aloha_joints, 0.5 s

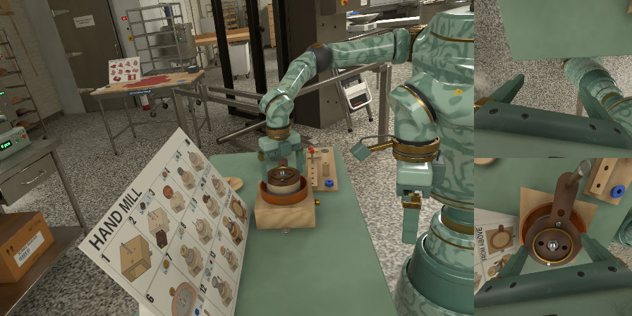R joints 96 10 -106 72 -111 90 -74, 527 -40 137, 0 -1 -100, -95 -31 0, 101. L joints 116 79 -110 133 126 -106 64, 335 331 219, 0 0 -100, -39 -92 0, 108. Torso joints 378. Base. Camera 582 825 598, 8 -91 -41, -99 -2 -14
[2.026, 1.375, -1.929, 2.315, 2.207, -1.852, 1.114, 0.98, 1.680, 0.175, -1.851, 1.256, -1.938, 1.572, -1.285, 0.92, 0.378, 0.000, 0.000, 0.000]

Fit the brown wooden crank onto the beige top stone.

[2.026, 1.375, -1.929, 2.315, 2.207, -1.851, 1.114, 0.98, 1.679, 0.179, -1.852, 1.261, -1.939, 1.568, -1.290, 1.00, 0.378, 0.000, 0.000, 0.000]
